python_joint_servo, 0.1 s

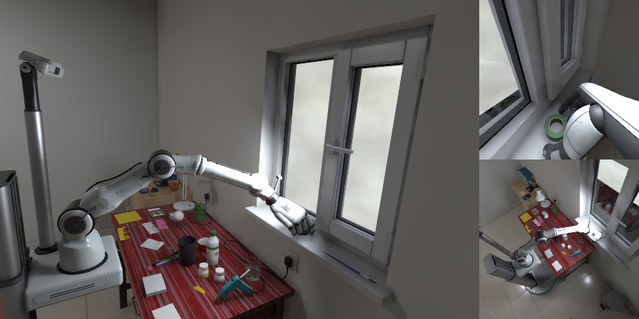R joints 15 50 60 -52 37 96, 919 -282 281, 56 10 -82, 18 -98 1, 54, tips 22 15 177, 21 117 178, 9 62 105, -14 57 94, -31 56 85. Torso joints 545. Camera 68 -1092 831, 51 83 -21, 85 -52 5
arm.servo_j([0.261, 0.865, 1.047, -0.901, 0.638, 1.679])
arm.gripper.move(0.054)
arm.move_thumb(0.022, 0.015, 0.177)
arm.move_index(0.021, 0.117, 0.178)
arm.move_middle(0.009, 0.062, 0.105)
arm.move_ring(-0.014, 0.057, 0.094)
arm.move_little(-0.031, 0.056, 0.085)
torso.move(0.545)

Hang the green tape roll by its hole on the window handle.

arm.servo_j([0.261, 0.866, 1.049, -0.905, 0.636, 1.683])
arm.gripper.move(0.037)
arm.move_thumb(0.021, 0.027, 0.177)
arm.move_index(0.021, 0.106, 0.178)
arm.move_little(-0.030, 0.055, 0.085)
